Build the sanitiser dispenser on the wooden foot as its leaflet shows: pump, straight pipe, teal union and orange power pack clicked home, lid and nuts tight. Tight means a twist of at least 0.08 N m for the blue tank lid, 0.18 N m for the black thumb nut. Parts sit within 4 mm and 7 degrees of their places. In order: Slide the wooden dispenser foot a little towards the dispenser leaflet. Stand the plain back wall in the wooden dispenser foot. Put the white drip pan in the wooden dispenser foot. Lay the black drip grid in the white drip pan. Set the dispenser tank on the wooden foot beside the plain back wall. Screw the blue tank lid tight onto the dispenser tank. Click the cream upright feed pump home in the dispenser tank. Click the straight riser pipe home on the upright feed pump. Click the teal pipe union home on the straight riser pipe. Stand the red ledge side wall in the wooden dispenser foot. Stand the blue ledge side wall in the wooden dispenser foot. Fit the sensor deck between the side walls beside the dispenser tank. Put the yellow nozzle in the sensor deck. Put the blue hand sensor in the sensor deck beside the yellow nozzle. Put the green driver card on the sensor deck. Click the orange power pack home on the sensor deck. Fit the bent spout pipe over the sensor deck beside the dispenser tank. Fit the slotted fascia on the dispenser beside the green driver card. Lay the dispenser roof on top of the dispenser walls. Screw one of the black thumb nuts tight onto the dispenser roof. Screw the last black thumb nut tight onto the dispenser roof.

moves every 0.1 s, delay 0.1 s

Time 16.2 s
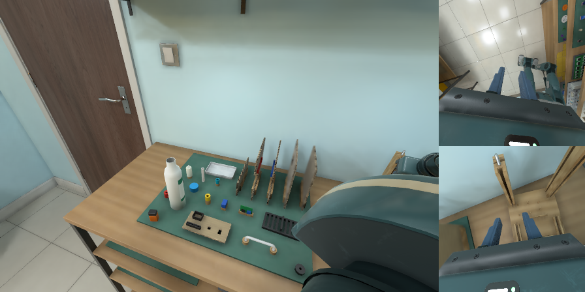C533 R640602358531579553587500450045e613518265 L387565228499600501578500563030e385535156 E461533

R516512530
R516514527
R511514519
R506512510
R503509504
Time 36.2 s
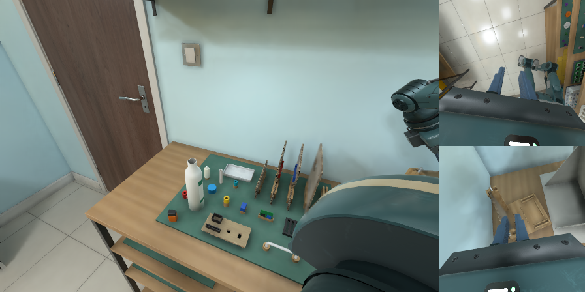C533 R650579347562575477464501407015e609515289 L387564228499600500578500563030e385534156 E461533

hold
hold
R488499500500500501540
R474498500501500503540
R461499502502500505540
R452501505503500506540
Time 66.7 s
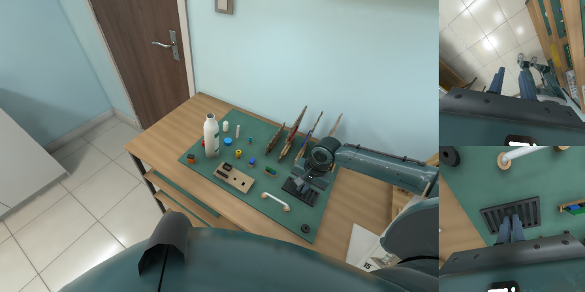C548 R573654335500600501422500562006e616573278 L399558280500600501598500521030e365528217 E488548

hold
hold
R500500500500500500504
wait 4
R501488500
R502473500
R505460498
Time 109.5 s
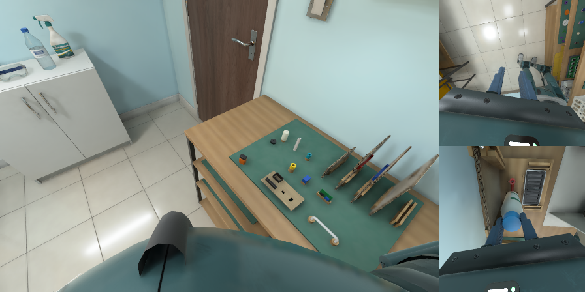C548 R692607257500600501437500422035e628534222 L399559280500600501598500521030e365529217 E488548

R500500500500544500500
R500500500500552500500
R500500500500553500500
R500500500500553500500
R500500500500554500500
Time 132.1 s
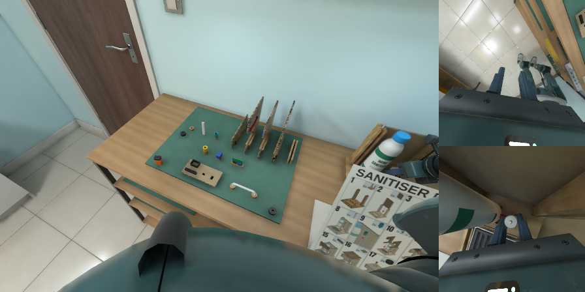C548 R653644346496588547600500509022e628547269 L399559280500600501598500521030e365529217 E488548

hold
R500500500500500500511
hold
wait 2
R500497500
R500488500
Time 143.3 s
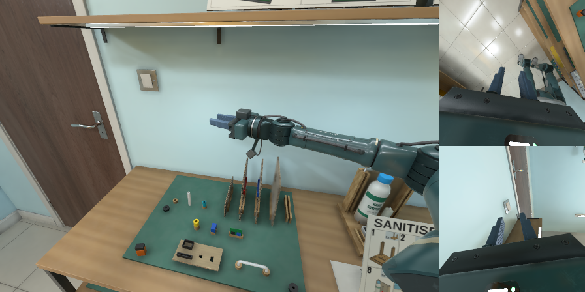C530 R488561390411506544460531414033e594554317 L391565256499600501592500540030e370535188 E476530

R457523467544476471500
R463526468543476473500
R469528471542476474500e480498511
R474531475541476474500e478499511
R479530480539477476500e479497510
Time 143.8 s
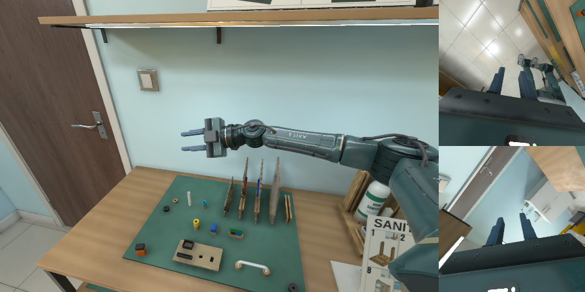C530 R469574375406529519518588457033e582554324 L391566256500600501592500540030e370535188 E476530

R483530484537478478500e479497509
R488529488536478478500e480497508
R491527493534478479500e481495507
R494524497531480480500e482497506
R496520500529482481500e483497505
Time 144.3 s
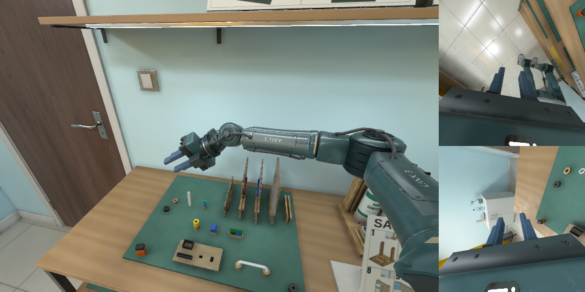C530 R462589369419557511558575532033e572552329 L391566256500600501592500540030e370535188 E476530

R498518502527483482500e483496505
R499515504524484484500e485497504
R499511506522485485500e487497503
R500508506519488487500e487497503
R500507506516490488500
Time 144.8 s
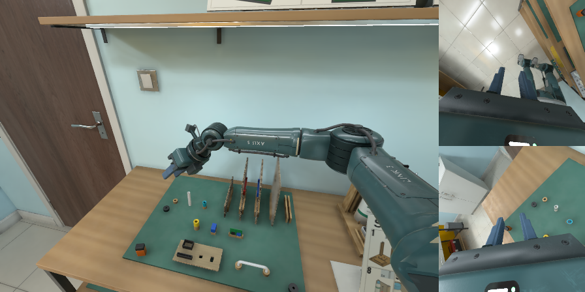C530 R461598371437575521557526578033e564550331 L391566256499600501592500540030e370536188 E476530

R500505506514491490500
R500503506512492492500
R500502505509494493500
R500501503506496495500e497501500
R500500501504498497500
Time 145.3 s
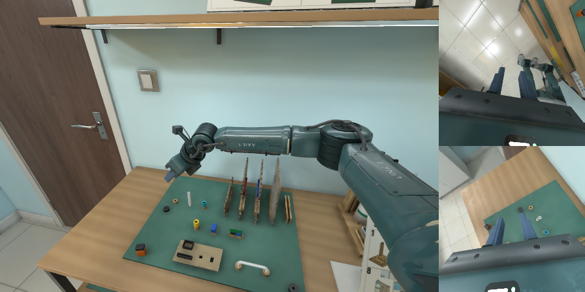C530 R460600373445579528549503587033e560549331 L391566256499600501592500540030e370536188 E476530

hold
R500500500
hold
hold
R503506507498503499493
R506514514497506497500
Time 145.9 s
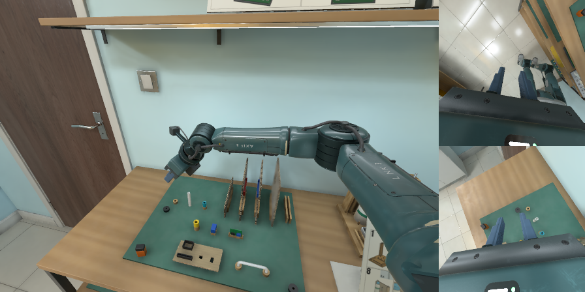C530 R461601375447580530550500587032e560550331 L391566256500600501592500540030e370536188 E476530

R509524521496508494500
R511532526495510493500
R512536529494512493500
R512538528494512493500
R510540522496509494500
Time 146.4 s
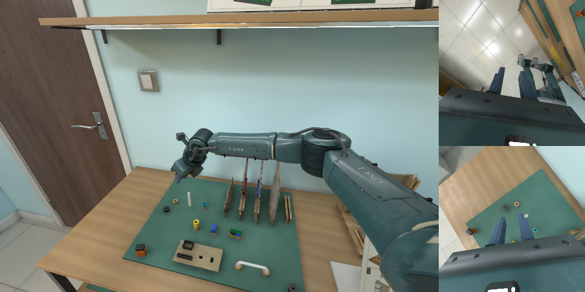C530 R467618388463588530565502576026e549556332 L391566256499600501592500540030e370536188 E476530

R508539516497506495500
R504530509499504497500
R501519504500502499500
R500510501
R501507500
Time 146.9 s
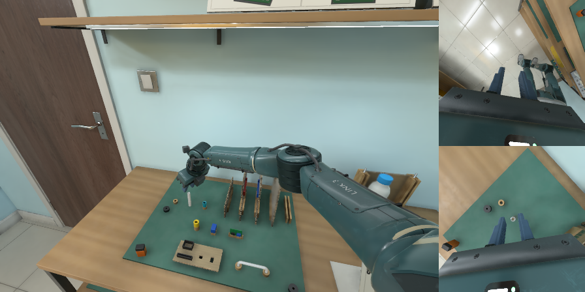C530 R469632393469591529570501571026e541563330 L391566256499600501592500540030e370536188 E476530

hold
R500501500
hold
hold
hold
R500509499500500500496
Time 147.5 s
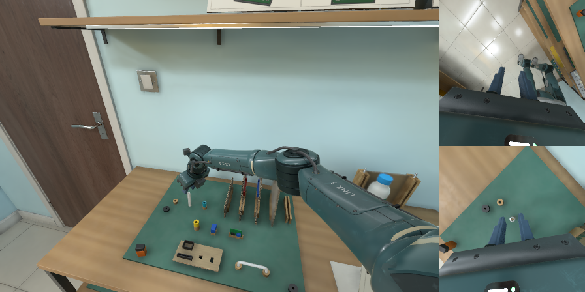C530 R469633393469590529570501571026e541564330 L391566256500600501592500540030e370536188 E476530

R500518498500500499500
R500523499
R499521500
R500513500
hold
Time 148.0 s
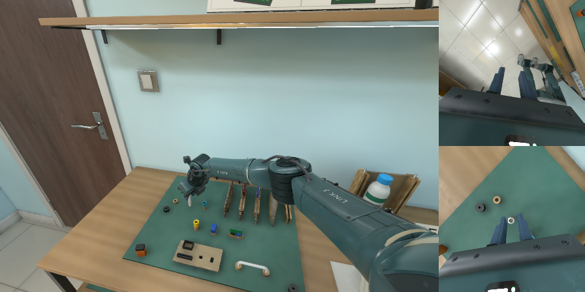C530 R469643392470591529570500572022e537569328 L391566256500600501592500540030e370536188 E476530

hold
R500500500500500500478
hold
hold
hold
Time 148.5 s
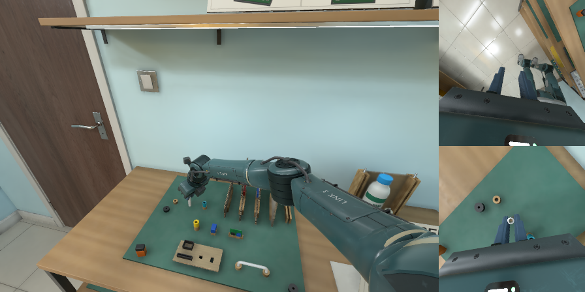C530 R469643393470591529570500571011e537569328 L391566256500600501592500540030e370536188 E476530

hold
hold
R500487500
R500472500
R502458499
R505451498
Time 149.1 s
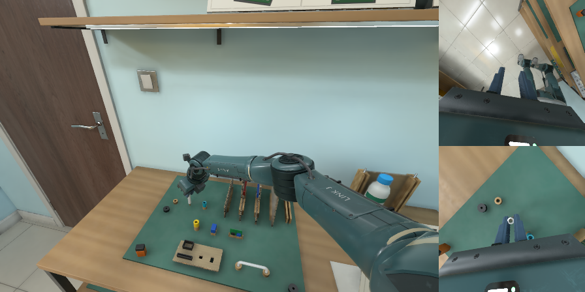C530 R469635392470591529570500571010e542563330 L391566256500600501592500540030e370536188 E476530

R509447498
R514447497500501500500
R521451496500502500500
R527454494500502500500
R535459492499502500500e538476497 Le500501500
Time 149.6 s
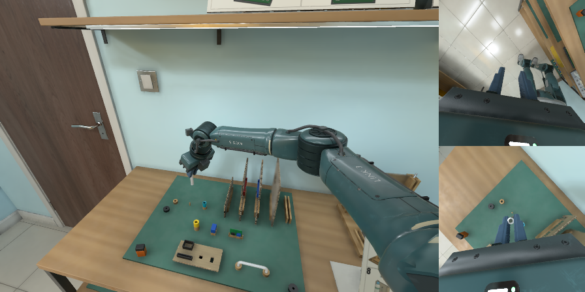C530 R477608391470590531571500570010e557549332 L391566256500600501592500540030e370536188 E476530

R540465491499503500500
R545472490499504500500
R549479489499504500500
R552486489500504500500
R553491489500504500500
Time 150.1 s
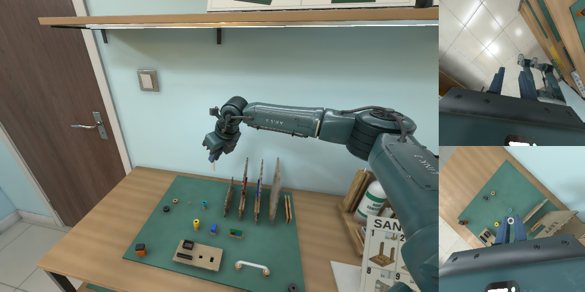C530 R500591385472590532576500566010e581541325 L391566256500600501592500540030e370536188 E476530

R554495488499504500500
R554497488499504499500
R554498488500504499500
R553498489500504500500
R553498489499504500500
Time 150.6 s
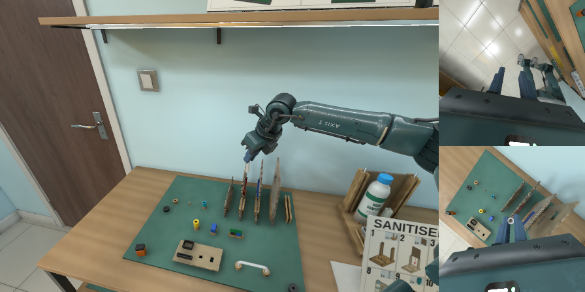C530 R533588378475590535581500559010e603543310 L391566256500600501592500540030e370536188 E476530

R553498488499504500500
R554498488500505500500
R554498488500505500500
R554498488500504500500
R555498488500504499500
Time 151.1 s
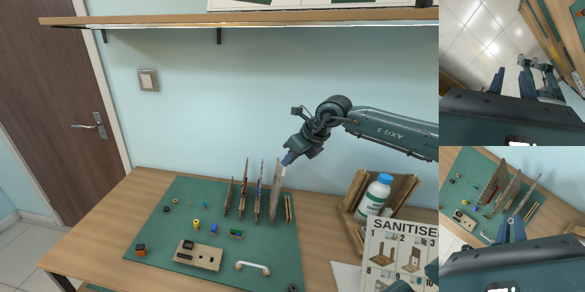C530 R562587371477590537585500552010e618545290 L391566256500600501592500540030e370536188 E476530

R553499488500504499500e515507466
R553498489500504500500e512508468
R554497489500504500500e509507470
R554497489500505500500e508507471
R554499488499505500500e506507475
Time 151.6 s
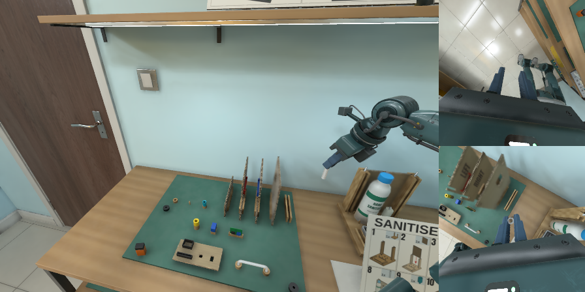C530 R588586365480590538589500546010e625549273 L391565256499600501592500540030e370535188 E476530

R554499489499504500500
R554498490500504499500
R555498491500504499500
R555498493500504500500
R555498496500505500500e500503497
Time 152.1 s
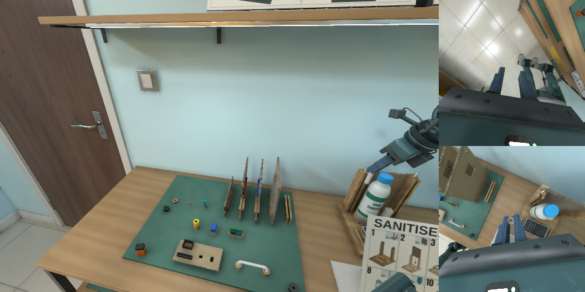C530 R617585359483591539592500539010e626550264 L391566256500600501592500540030e370535188 E476530

R555498501500505499500e499502506
R553500507500504499500e498497516
R547511515500503499500e496495524
R538524520
R525538518501502499500
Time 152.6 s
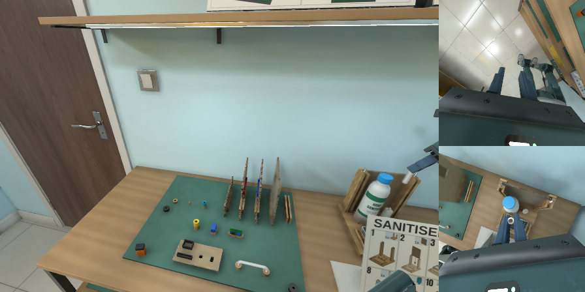C530 R645588362486591540594501533010e625549273 L391566256500600501592500540030e370536188 E476530

R514548512
R507552506
R504550503500500500500
R502537501
R501523501
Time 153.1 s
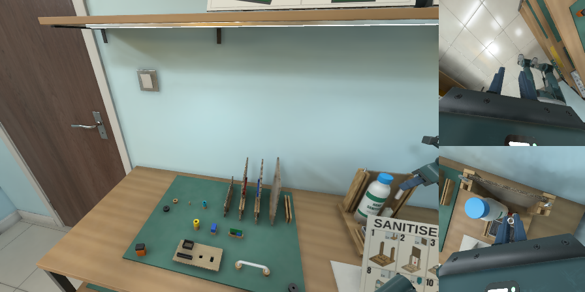C530 R651613366487590540595500532010e622549280 L391566256500600501592500540030e370536188 E476530

R500511500
R499506500
hold
R500501500
hold
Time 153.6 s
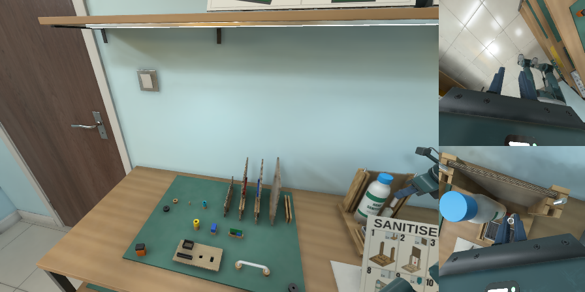C530 R651618366487590541595500532010e622549282 L391566256500600501592500540030e370536188 E476530

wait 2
R500502500
R500503500
R500504500500501500500
R500505500
R500505500
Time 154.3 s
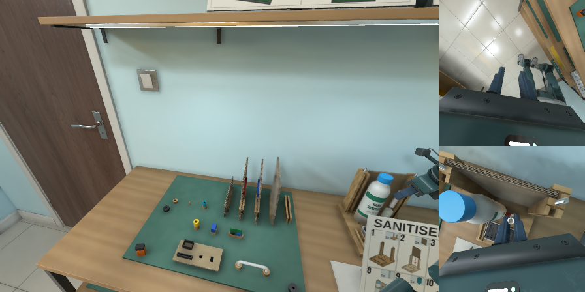C530 R651619366487590541595500531010e622549282 L391566256500600501592500540030e370535188 E476530

R500505500
R500505500
R500505500
R500505500
R500505500
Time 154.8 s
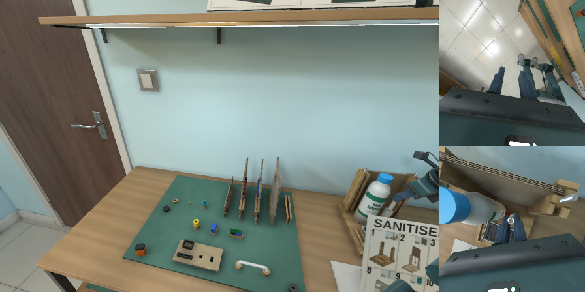C530 R651622366487590541595500531010e621549283 L391566256500600501592500540030e370536188 E476530

R500504500
R500505500
R500500500
hold
hold
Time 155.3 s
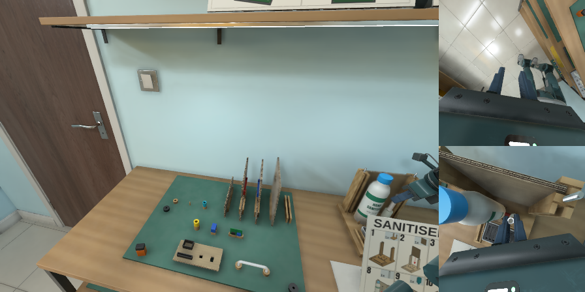C530 R651622366487590541595500531010e621549283 L391566256500600501592500540030e370536188 E476530

hold
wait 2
R500501500
R500504500
R500507500
R500510500499500500500
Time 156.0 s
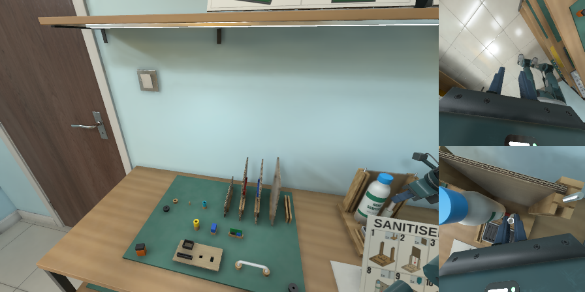C530 R652623367487590541595500531010e621549284 L391566257500600501592500540030e370536188 E476530

R500511500
R500513500
hold
hold
hold
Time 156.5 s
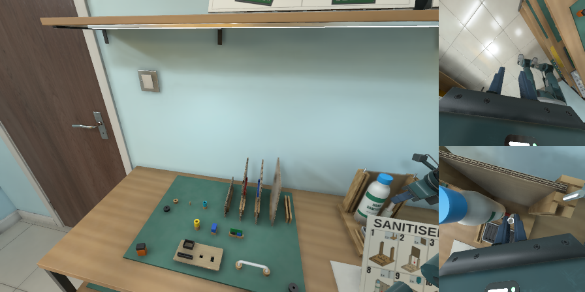C530 R652623367487590541595500530010e621549286 L391566257500600501592500540030e371536189 E476530

R500509500
R500506500
R500504500
R499502500
hold
R500501500
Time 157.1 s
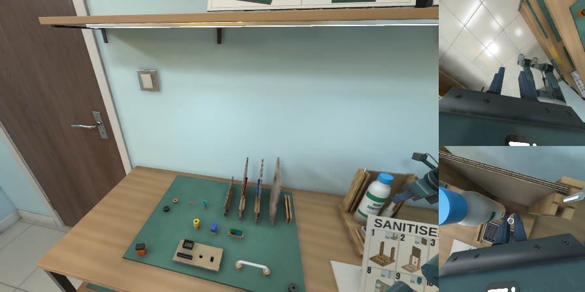C530 R651623367487591540595500531010e621549284 L391566256500600501592500540030e370535188 E476530

hold
hold
R500500500500500500511
hold
hold
hold
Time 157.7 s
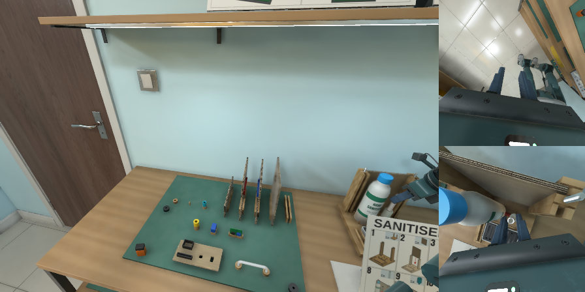C530 R651623366487591540595500531021e621549284 L391566256499600501592500540030e370535188 E476530

R500496500
R500484500
R499470500
R497457500
R493450501500499500509
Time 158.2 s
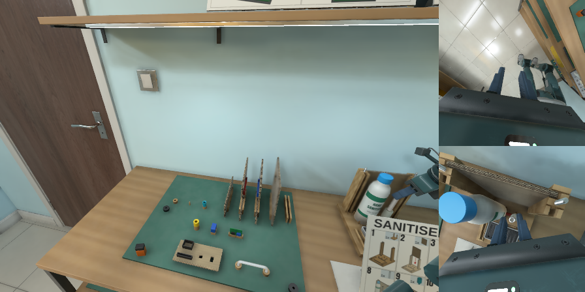C530 R651614366487591540595500531021e623548279 L391566256499600501592500540030e370535188 E476530

R486449502
R475456503
R462471505500499500500
R452485507499498500500e500503495
R447496508499497500500
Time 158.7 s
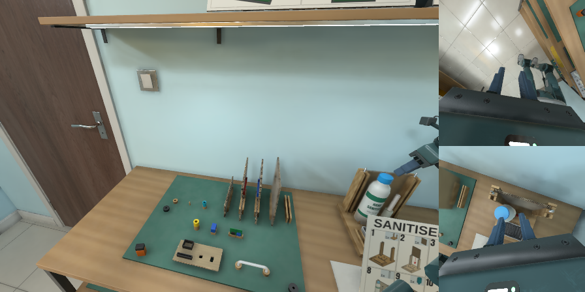C530 R638592368487591540595500532030e624548274 L391566256499600501592500540030e370536188 E476530

R446501508499496500500
R445504507499495499500
R445503507499494499500
R446503506499492500500
R446503506499491499500
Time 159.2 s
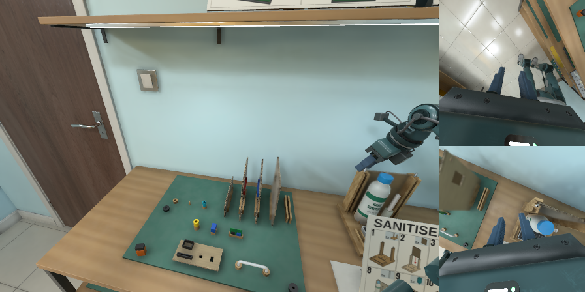C530 R605592373484592537591499542030e623547278 L391566256499600501592500540030e370535188 E476530

R447502507499491499500
R445502507498490499500
R446502506498490498500
R446502506498489498500
R446502506498488499500
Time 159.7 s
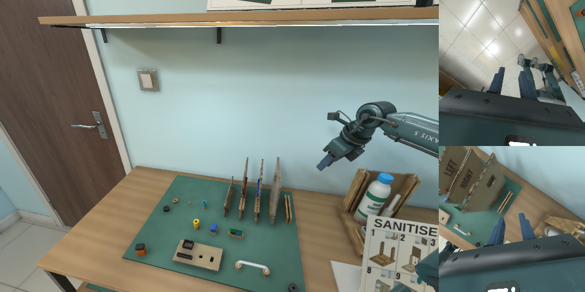C530 R579593376482593532583497556030e617546292 L391566256499600501592500540030e370535188 E476530

R446502506498488499500
R446502507498488498500e477495532 Le500500499
R446502507499488498500e474493532
R446501507499488498500
R447502506498488498500
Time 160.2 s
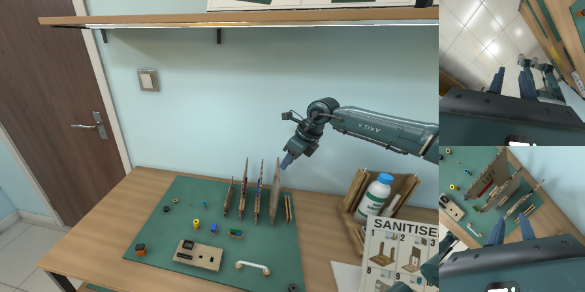C530 R547595381479595523566497575030e605544309 L391566256499600501592500540030e370536188 E476530

R447502506498488498500
R446503506498488498500
R446504506498489498500
R447508506498489499500
R449513506499488499500e457502520
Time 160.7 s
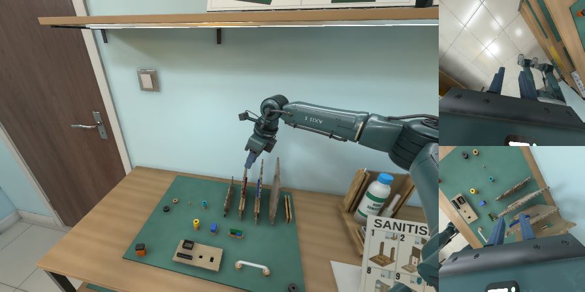C530 R518597384478597514548498588030e583544324 L391566256499600501592500540030e370536188 E476530

R450519506499489498500e453502518
R454525506499490498500e453508515
R458532505499490499500
R464539504499492499500
R470543504499494499500
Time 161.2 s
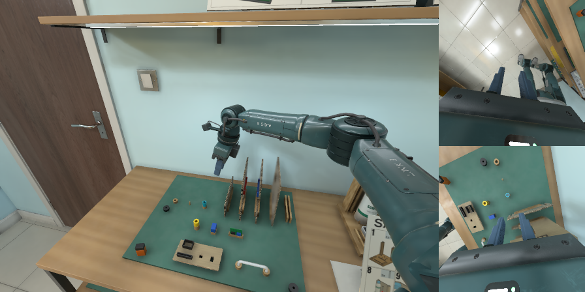C530 R495609387479597508532499595030e559549331 L391565256499600501592500540030e370535188 E476530

R477548503500495499500
R484550502500496500500
R490549502
R495542501501499500500
R498529500
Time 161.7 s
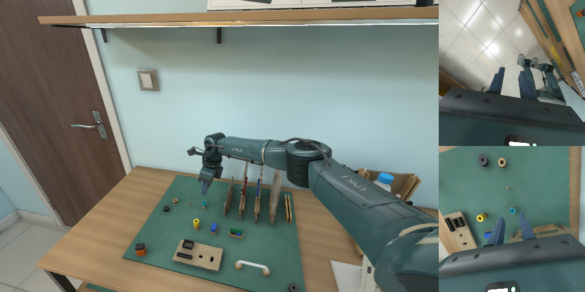C530 R486635388480598505525501597030e543563330 L391565256499600501592500540030e370535188 E476530

R500517500
R499509501500500500500
R500505501
R500502500
R500501500
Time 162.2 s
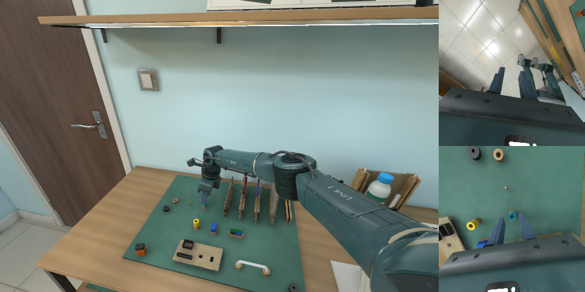C530 R485643388480598505524500597030e540566329 L391565256500600501592500540030e370535188 E476530

hold
hold
hold
R500507500500500500496
R500515500
R500519499
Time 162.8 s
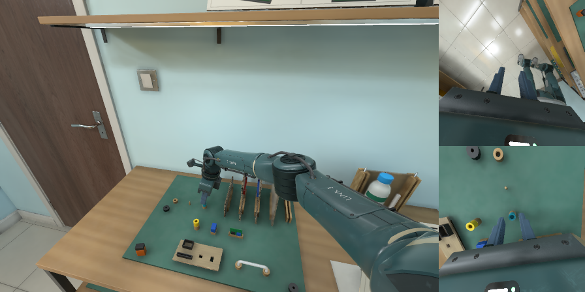C530 R485645389480598505524500597026e538568328 L391565256500600501592500540030e370535188 E476530

R500517500
R500510500
R500503500
R500500500501500500500
R501500500501500500474
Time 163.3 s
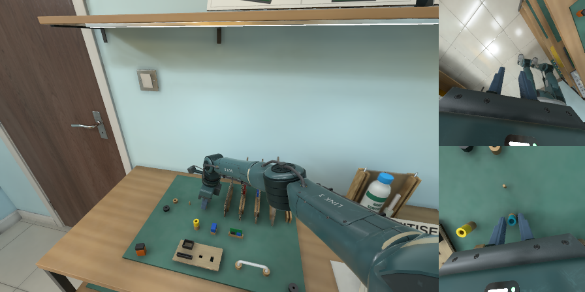C530 R485651388480598505524500597026e536571327 L391565256500600501592500540030e370535188 E476530

hold
hold
R499500500
hold
hold
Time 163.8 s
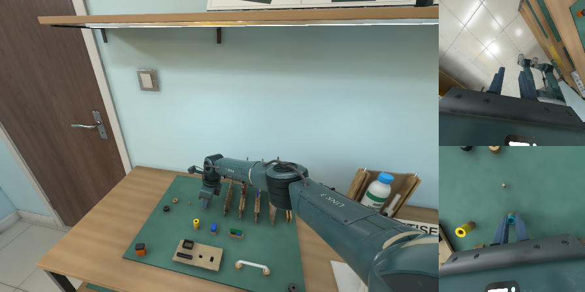C530 R485651388480598506524499597015e536571327 L391565256500600501592500540030e370535188 E476530

R500488500
R500474500
R502460500
R506453499499501500500
R511449499499503500500
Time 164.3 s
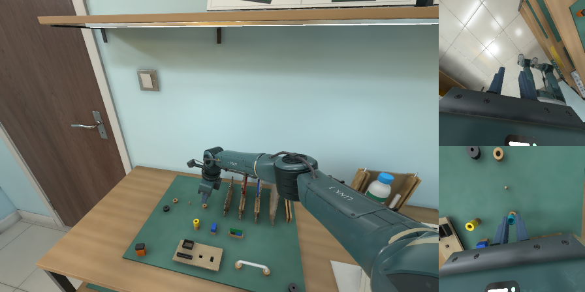C530 R486635388480598506525499597015e545562330 L391565256500600501592500540030e370535188 E476530

R515450498499504500500
R521453497500504500500
R526456497500506500500
R533459496499508500500
R538465495499508500500
